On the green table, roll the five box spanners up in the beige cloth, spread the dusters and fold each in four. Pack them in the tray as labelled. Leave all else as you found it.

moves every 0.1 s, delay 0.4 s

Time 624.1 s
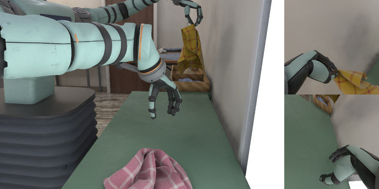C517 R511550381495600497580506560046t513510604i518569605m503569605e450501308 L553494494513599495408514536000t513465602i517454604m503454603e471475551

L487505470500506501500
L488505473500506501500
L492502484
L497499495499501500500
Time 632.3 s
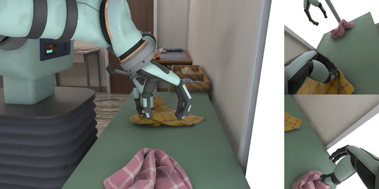C517 R509539352500600501599500510046t513510604i518569605m503569605e430487299 L495561405491599495446500584000t513465602i517454604m503454603e501513500

L486499497501507500500
L492499499500504500500
L497498500
hold
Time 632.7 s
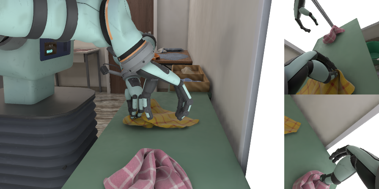C517 R509539352500600501599500510046t513510604i518569605m503569605e430487299 L488561403492600496456500590000t513465602i517454604m503454603e502513498

hold
hold
L499500501501500499500
R499498501499500500500
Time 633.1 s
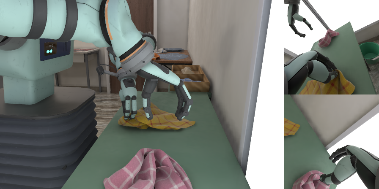C517 R509539352500600501599500510046t513510604i518569605m503569605e430487299 L485561402492600496461500592000t513465602i517454604m503454603e502513497

L499500500500500498500t501497499i500503499
L499500501500500498500t500503501i500498500m500497501
R498499501 L498500501501500499500t500507502i500495501m500495502
L499500501501500498500t500509502i500494501m500494501
R499498501 L499500501t500508501i500494501m500495501
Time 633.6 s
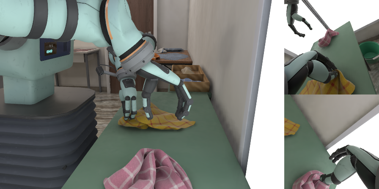C517 R509539352500600500599500510046t513510604i518569605m503569605e431487299 L486562402493600497461500592000t513465602i518454604m503454603e502513496

L499499501501501498500i500497501
L499499501501501498500t500505500i500495500m500495500
L499499501501500498500t500503500i500498500m500497500
L499498501501500498500t500505500i500495500m500495500
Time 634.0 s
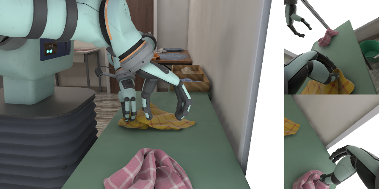C517 R509539352500600500599500510046t513510604i518569605m503569605e430487299 L485562402496600498461500592013t513473604i518448605m503448605e502514495

R499498502500499501500t500501500i500498500m500498500 L499497501501500498500t500503500i500498500m500498500
R501499505500495501500t500505500i500497500m500499500 L499491501500499499500t500505500i500496500m500496500
R504500508500491500500t500503500i500498500m500498500 L499484501t500503500m500498500
R505500509500489499500t500502500i500499500m500499500 L500482502500498499500t500504500i500496500m500496500
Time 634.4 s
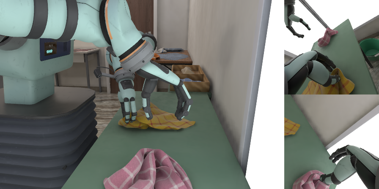C517 R509539352500600500599500510046t513510604i518569605m503569605e430487299 L486562402499600500462499592022t513478604i518443605m503443605e502513494

R504500510500489500500t500507500i500495500m500497500 L500481502
R504501510500489500500t499500500i500499500m500500501 L500481501500499500500t500503500i500497500m500497500
R505501511500488500500t500505500i500497500m500498500 L501482503500498500500
R506503516500486500500t500498500i500501500 L506486514500496500500
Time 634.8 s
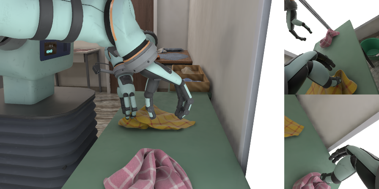C517 R511540355500600500597500524041t513514604i518566605m503567605e432489300 L486556403500600500459500591031t512483604i518439605m503439605e503509493

R508506522500484500500i499500500 L512490524500495500500
R510507525500482500500i500501500 L515491529500494500500
R510506526500482499500 L515491530500494500500
R510506525500483499500 L514492529500494500500
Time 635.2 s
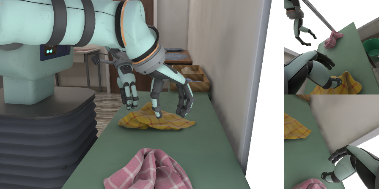C517 R513541359499600500591501540035t513517604i518564605m503565605e437492301 L487550405500600501456500590035t512485604i518436605m503437605e504504496

R510507524500482500500 L513492528500494500500
R509507524500482500500 L514492528501494500500
R509507524500483500500 L515492529501493500500
R509507527500484499500 L514495530500492500500
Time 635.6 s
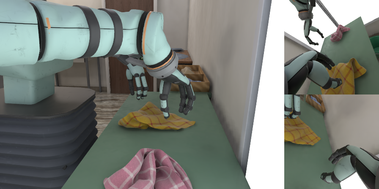C517 R518545370500600499577501564038t513515604i518564605m503565605e446498306 L494547418500600500448500586036t512485604i518436605m503436605e502500509

R508508531500485499500 L514499532500492500500
R508509531500486500500 L514500532500492500500
R508509531500486500500 L514500532500492500500
R507509531500486500500 L514500531501492500500
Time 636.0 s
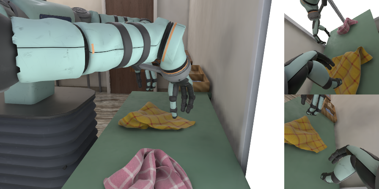C517 R523550383500600499555501584038t513515604i518565605m503565605e456504313 L502544432500600500438500579036t512485604i518436605m503436605e498496523

R508508531501485499500 L514500531501491500500
R508508531501485499500 L514500531500491500500
R507508529500487500500 L512500529500492499500
R503504518500492499500 L507499518
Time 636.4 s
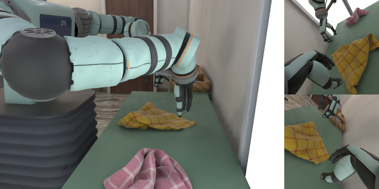C517 R527554395499600499537501593038t513515604i518565605m503565605e467510324 L508545445500600500430500571036t512485604i518436605m503436605e490493536

R500500505500498499500
hold
hold
L499499499
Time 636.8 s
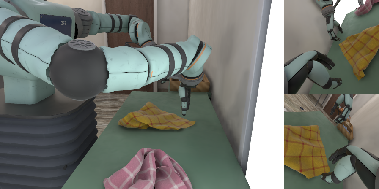C517 R530558407499600499519501598038t513515604i518565605m503565605e474513335 L513545456500600500423500564036t512485604i518436605m503436605e482490544

hold
hold
R499499499 L499499499
hold
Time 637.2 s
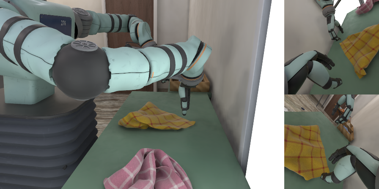C517 R530558407500600500519501598038t513515604i518565605m503565605e474513335 L513545456500600500423500564036t512485604i518436605m503436605e482490544

hold
hold
hold
R499502503500499500500 L494505495500495501500
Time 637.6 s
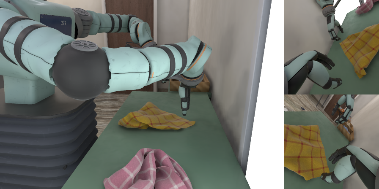C517 R530558407500600499519501598038t513515604i518565605m503565605e474513335 L513546456500600500423500564036t512485604i518436605m503436605e483491544

R499505506 L489512489500491501500t500499500
R500507506500498500500 L488514488500491500500i500501500m500501500
R501507506 L488513488500491500500m501500500
R500506507501499499500 L488513488500491500500m500501500
R500506506501499499500 L488513488500491500500
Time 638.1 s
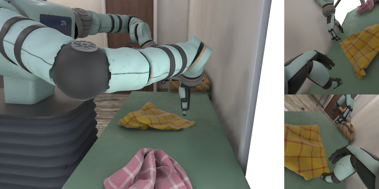C517 R530559408499600499518501598038t513515604i518565605m503565605e474514336 L511549454499600500419499558035t512485604i518436605m503436605e485494541

R499506504 L491513492500494500500
R499507502 L495514496
R499507500 L497514498500499499500
R499507500 L497515498500498499500
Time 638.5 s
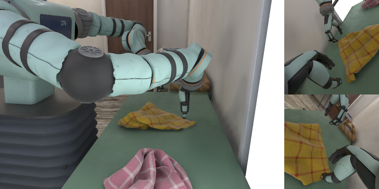C517 R531562410500600500516500599038t513515604i518565605m503565605e475517339 L507554449499600500412499548034t512484604i518437605m503437605e490502534

R499507500 L497514498500498500500e501510495
R499506500 L497513498
R499503500 L498507499
hold
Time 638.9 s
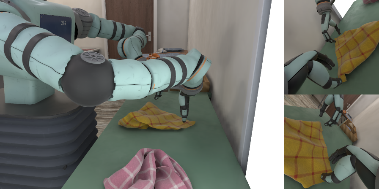C517 R531566411500600500516500599038t513515604i518565605m503565605e474519340 L505561448500600500410500543034t512484604i518437605m503437605e490508532

hold
hold
hold
R499499500
